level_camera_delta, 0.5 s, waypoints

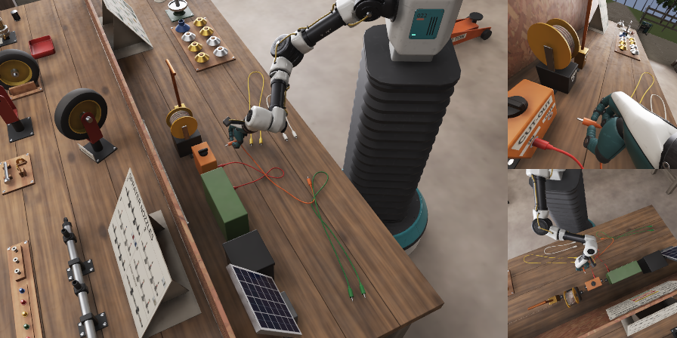R -143 1236 1128, -28 94 -19, -34 8 94, 2, tips 18 34 106, 19 58 108, 7 45 64, -10 42 57, -22 42 52. Base. Camera 1313, -4 78 63, 100 5 0

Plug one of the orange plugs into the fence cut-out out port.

R480542492500501501498t500505499i501494498m500500499r500500500l500500499 B500500499
